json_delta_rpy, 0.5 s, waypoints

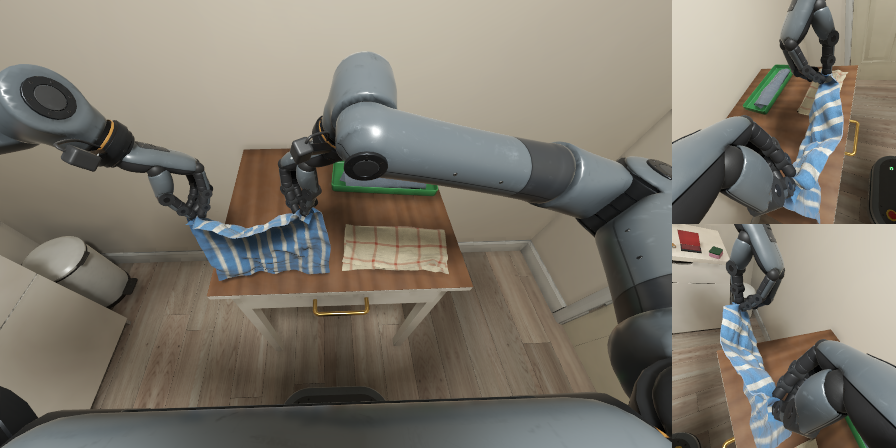R 426 48 1074, -29 3 -96, 72 67 -20, 0, tips 18 42 122, 24 58 125, 6 56 124, -13 52 121. L 427 239 1069, -29 -3 -96, -70 69 19, 0, tips 17 -41 121, 24 -55 124, 6 -55 123, -13 -52 121. Base. Head -2 54. Camera 123 -2 1440, 59 -2 -81, -3 -100 0

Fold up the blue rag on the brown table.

{"right": {"position": {"x": -7.9, "y": 0.3, "z": 8.5}, "rotation": {"roll": 0.0, "pitch": 0.7, "yaw": 0.1}, "thumb": {"thumb_x": 1.0, "thumb_y": 10.2, "thumb_z": -4.1}, "index": {"index_x": -1.0, "index_y": -8.2, "index_z": -3.1}, "middle": {"middle_x": 0.0, "middle_y": -3.2, "middle_z": -1.3}, "ring": {"ring_x": -0.1, "ring_y": 0.4, "ring_z": 0.0}}, "left": {"position": {"x": -10.1, "y": -0.8, "z": 9.1}, "rotation": {"roll": 0.0, "pitch": 1.1, "yaw": 0.0}, "thumb": {"thumb_x": 1.5, "thumb_y": -7.0, "thumb_z": -2.6}, "index": {"index_x": -0.4, "index_y": 6.0, "index_z": -2.6}, "middle": {"middle_x": 0.0, "middle_y": 1.9, "middle_z": -1.1}, "ring": {"ring_x": -0.2, "ring_y": -0.6, "ring_z": 0.0}}, "head": {"pan": -0.1, "tilt": 0.0}}
